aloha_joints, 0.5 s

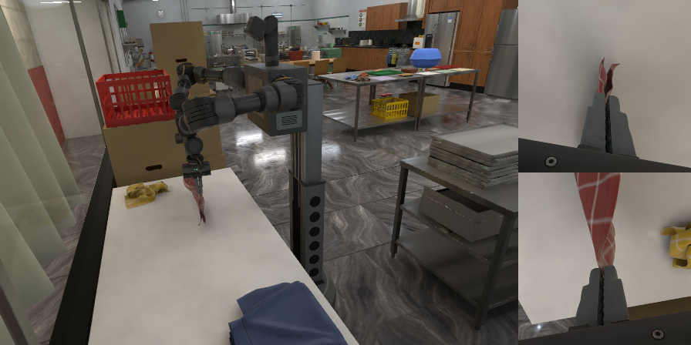R joints 99 40 -123 117 -63 -6 72, 447 -289 1014, 0 0 -100, 100 4 0, 2. L joints 91 22 -112 111 -70 -7 82, 451 160 1002, 0 1 -100, 100 -10 0, 2. Torso joints 892. Base. Camera 553 1417 1604, -26 -88 -40, -95 30 -5
[1.585, 0.386, -1.950, 1.944, -1.221, -0.123, 1.438, 0.02, 1.728, 0.692, -2.147, 2.039, -1.093, -0.101, 1.252, 0.02, 0.892, 0.000, 0.000, 0.000]

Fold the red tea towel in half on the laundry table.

[1.602, 0.428, -1.938, 1.985, -1.230, -0.114, 1.480, 0.02, 1.724, 0.691, -2.144, 2.033, -1.088, -0.100, 1.251, 0.00, 0.892, 0.000, 0.000, 0.000]
